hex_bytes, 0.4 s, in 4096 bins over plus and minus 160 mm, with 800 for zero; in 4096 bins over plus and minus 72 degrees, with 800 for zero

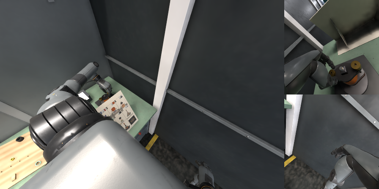R 307 709 -16, 0 100 1, 64 -1 77, 96, tips 17 -13 122, 29 106 123, 6 107 125, -18 107 121. L -301 641 528, 6 100 0, -93 6 37, 13, tips 17 -25 123, 25 -65 124, 6 -44 75, -13 -40 66. Base. Head 40 52. Camera 1543, 0 78 62, 100 0 0

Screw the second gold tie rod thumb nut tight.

8008008008008008000008008008008008008008008008008008008007C67F1806800800800D2780181D7FF7FE7EF7FE800800800800800800800800800800800
